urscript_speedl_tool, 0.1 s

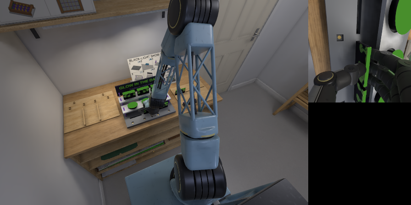R -30 846 633, -16 89 42, -34 -45 83, 1, tips 0 1 168, 30 25 178, 0 25 178, -30 25 178. Base. Camera 1780, 0 77 64, 100 0 0

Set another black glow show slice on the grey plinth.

speedl(in_tool([0.000, -0.009, 0.019, 0.00, 0.00, 0.00]), a=5)
rq_move(255)
set_thumb([0.000, 0.000, 0.000])
set_index([0.000, 0.000, 0.000])
set_middle([0.000, 0.000, 0.000])
set_ring([0.000, 0.000, 0.000])
set_base([0.000, 0.000, 0.00])
